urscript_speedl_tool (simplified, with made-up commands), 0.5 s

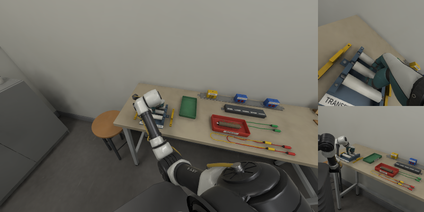R -14 554 524, 0 100 0, 21 0 98, 12, tips 16 27 124, 16 64 125, 7 45 62, -10 43 56, -22 42 50. Base. Head -30 42. Camera 1440, 1 70 72, 100 -2 0

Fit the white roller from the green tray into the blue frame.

speedl(in_tool([-0.001, 0.000, -0.006, 0.00, 0.00, 0.00]), a=5)
rq_move(211)
set_thumb([-0.001, -0.022, 0.004])
set_index([-0.002, 0.020, 0.004])
set_middle([0.000, 0.000, 0.000])
set_ring([0.000, 0.000, 0.000])
set_little([0.000, 0.000, 0.000])
set_base([0.000, 0.000, 0.000])
set_head([0.00, 0.00])
